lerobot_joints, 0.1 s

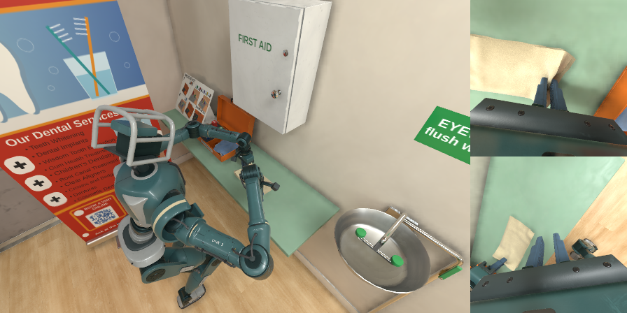R joints 113 69 -95 126 -88 89 102, 403 -270 140, 30 1 -95, -68 -70 -22, 20. L joints 89 8 -87 71 87 -92 62, 517 -6 34, 1 0 -100, 2 100 0, 8. Torso joints 262. Base. Camera -4 -684 935, 41 60 -69, 81 -59 -4
{"right_j1.pos": 113.4, "right_j2.pos": 69.4, "right_j3.pos": -94.7, "right_j4.pos": 126.4, "right_j5.pos": -87.6, "right_j6.pos": 89.1, "right_j7.pos": 102.1, "right_grip.pos": 18, "left_j1.pos": 88.5, "left_j2.pos": 7.9, "left_j3.pos": -86.7, "left_j4.pos": 70.9, "left_j5.pos": 86.9, "left_j6.pos": -92.0, "left_j7.pos": 61.9, "left_grip.pos": 7, "t1.pos": 262.0, "forward.pos": 0.0, "left.pos": 0.0, "turn_left.pos": 0.0}

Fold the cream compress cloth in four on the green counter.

{"right_j1.pos": 113.4, "right_j2.pos": 69.4, "right_j3.pos": -94.7, "right_j4.pos": 126.4, "right_j5.pos": -87.7, "right_j6.pos": 89.1, "right_j7.pos": 102.1, "right_grip.pos": 18, "left_j1.pos": 90.7, "left_j2.pos": 7.4, "left_j3.pos": -85.0, "left_j4.pos": 71.7, "left_j5.pos": 88.0, "left_j6.pos": -94.3, "left_j7.pos": 61.7, "left_grip.pos": 4, "t1.pos": 262.1, "forward.pos": -0.1, "left.pos": 0.1, "turn_left.pos": 0.0}
